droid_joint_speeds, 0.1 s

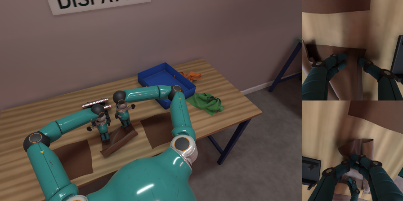R joints 104 59 -65 111 96 -96 -113, 457 -120 74, 0 -1 -100, -99 -16 0, 0, tips 0 -4 146, 12 4 147, -12 3 147. L joints 118 40 -88 94 -80 78 66, 480 1 17, -1 0 -100, 98 -22 -1, 29, tips 0 24 145, 12 -23 147, -12 -23 147. Torso joints 411. Base. Camera -181 104 977, 58 -37 -72, -53 -85 1

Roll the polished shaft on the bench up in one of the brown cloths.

[0.00, 0.00, 0.00, 0.00, 0.00, 0.00, 0.00, 1.00, 0.000, 0.000, 0.000, 0.000, 0.000, 0.000, 0.000, 0.000, 0.000, 0.00, 0.01, 0.00, 0.03, 0.00, 0.00, 0.02, 0.83, 0.000, -0.024, -0.001, 0.000, 0.026, 0.000, 0.000, 0.026, -0.001, 0.000, 0.000, 0.000, 0.00]
